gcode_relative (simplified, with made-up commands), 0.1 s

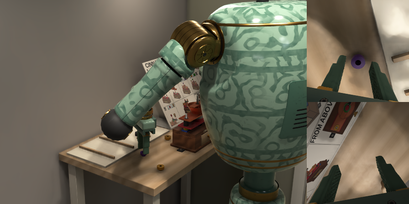R 576 -260 113, 0 -1 -100, -38 -92 1, 59. L 361 221 31, 0 0 -100, 99 -15 0, 40. Base. Camera -888 939 697, 81 -49 -32, -52 -85 0

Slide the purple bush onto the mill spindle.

T2 G91 G1 X-0.1 Y0.0 Z-3.8
